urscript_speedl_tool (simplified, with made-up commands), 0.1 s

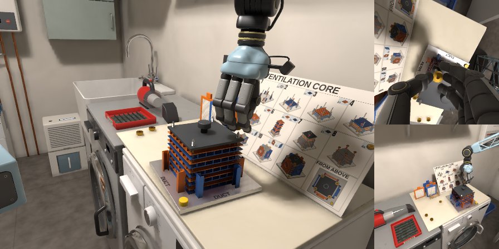R 136 203 569, -4 100 -5, -68 -7 -73, 21, tips 0 -20 175, 30 14 176, 0 25 179, -30 14 176. Base. Camera 402, 1 36 93, 100 -3 0

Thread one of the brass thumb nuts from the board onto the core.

speedl(in_tool([0.000, 0.000, 0.000, 0.00, 0.00, 0.00]), a=5)
rq_move(245)
set_thumb([0.000, 0.000, 0.000])
set_index([0.000, 0.000, 0.000])
set_middle([0.000, 0.000, 0.000])
set_ring([0.000, 0.000, 0.000])
set_base([0.000, 0.000, 0.00])
